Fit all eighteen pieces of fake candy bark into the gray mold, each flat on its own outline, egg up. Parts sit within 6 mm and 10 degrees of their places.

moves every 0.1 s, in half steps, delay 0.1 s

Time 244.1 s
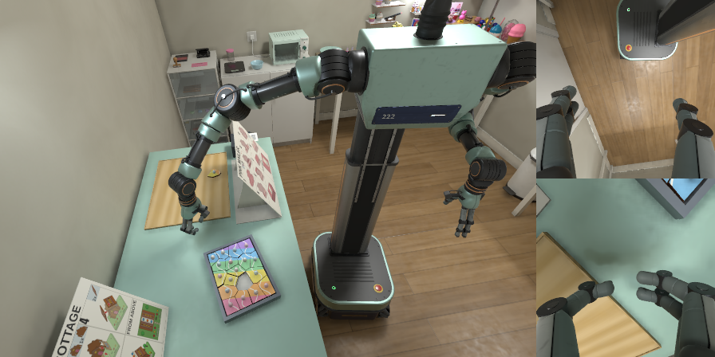C544 R422721408500600500456500410026t500477629i512521631m488521631e469611447 L663712403497600501511500599126t500575645i512426647m488426647e674644481

hold
hold
B501500497
B501500486
B502500471
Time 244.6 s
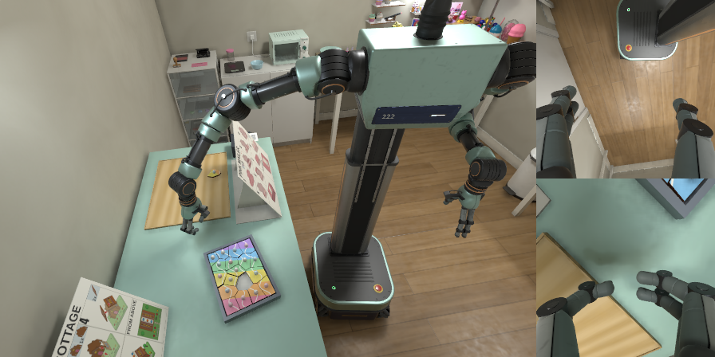C544 R422721409500600500455500411026t500477629i512521631m488521631e469611447 L663712402497600501511500599126t500575645i512426647m488426647e674644480

B503500456
B505499443
B506499433
B506499427
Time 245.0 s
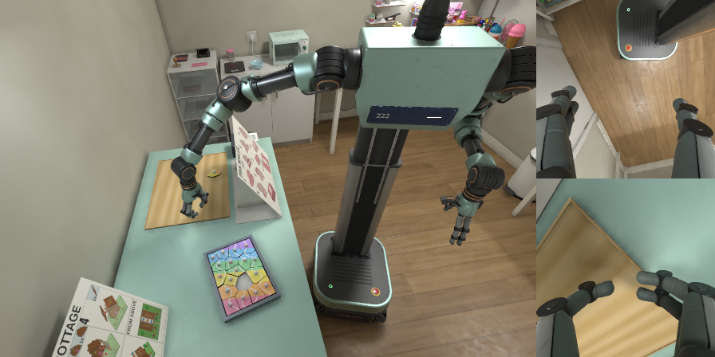C544 R418721432500600500444500417026t500477629i512521631m488521631e470611461 L656713393497600501524500597126t500575645i512426647m488426647e677644471

B506499424
B506499423
B506499429
B505499436
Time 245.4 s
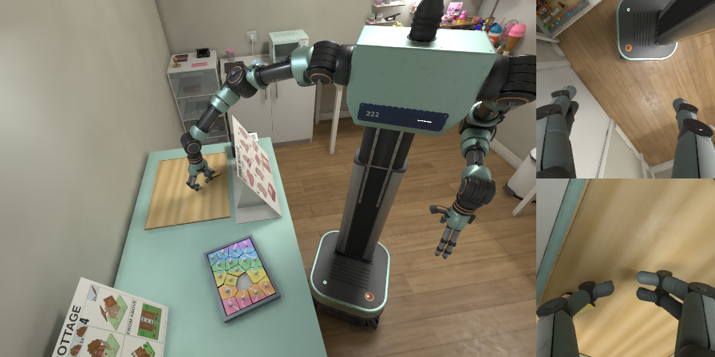C544 R419721470500600500427500431026t500477629i512521631m488521631e475611487 L642712381497600502545500589126t500575645i512426647m488426647e680644452

B504499447
B503500460
B502500474
B501500488
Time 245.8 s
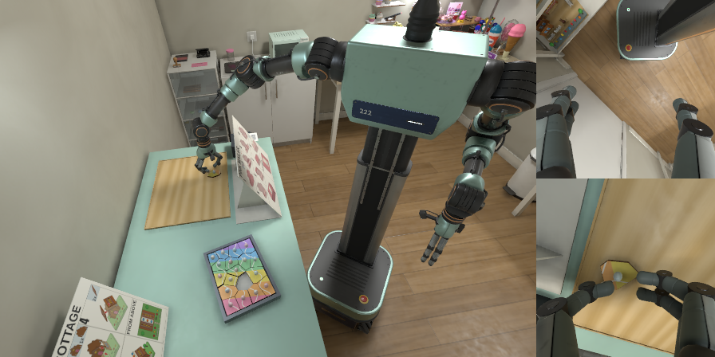C544 R423721494500600500418500442026t500477629i512521631m488521631e482611505 L632712375498600502557500582126t500575645i512426647m488426647e679644439

hold
hold
hold
hold
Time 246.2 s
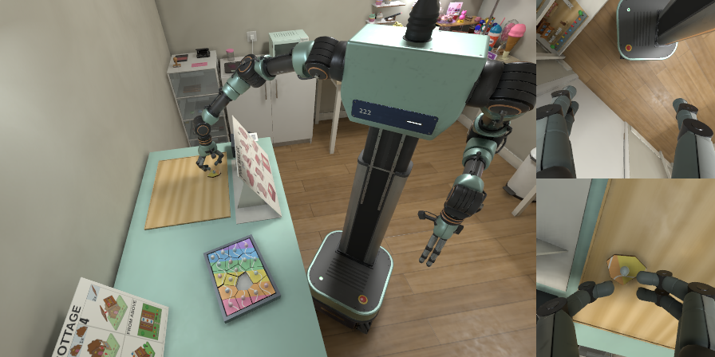C544 R424721496500600500418500443026t500477629i512521631m488521631e484611507 L631713374498600502558500582126t500575645i512426647m488426647e679644437

R501512502t500505500i500495500m500495500
R499528503
R501536502i500495500m500495500
R502532499t500503500i500495500m500495500
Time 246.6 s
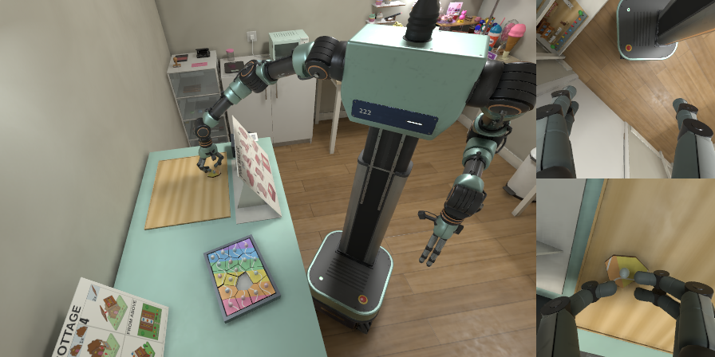C544 R423724497500600500418500443020t500481629i512518631m488518631e485616506 L631713374497600502558500582126t500575645i512426647m488426647e679644437

R502524499500500500500t500503500i500495500m500495500
R502514499i500495500m500495500
R502504499t500503500i500495500m500495500
Rt500504500i500495500m500495500
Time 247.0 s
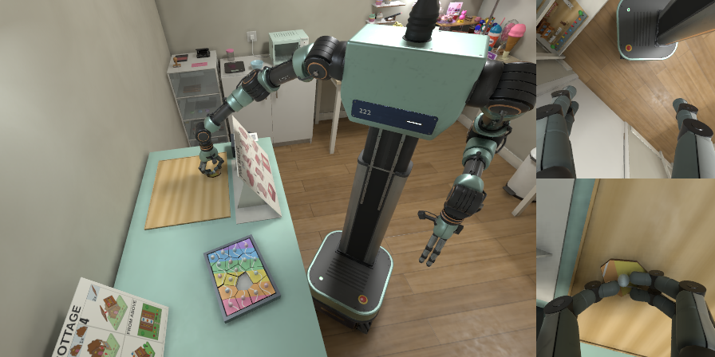C544 R423729496500600500418500443011t500484629i512513631m488512631e487623503 L631712374497600502558500582126t500575645i512426647m488426647e679644437

Rt500504500i500495500m500495500
Rt500499500i500500499m500495500
Rt500501499i500498498m500499499
Rt500503497i500496497m500499498
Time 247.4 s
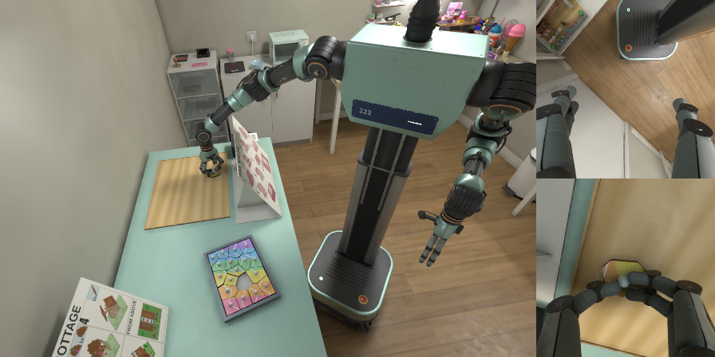C544 R423729496500600500418500443006t500485630i512511631m488506631e487623502 L631713374497600502558500582126t500575645i512426647m488426647e679644437

Rt500503498i500496498
Rt500504498i500495498
R503498501
R502496504
hold
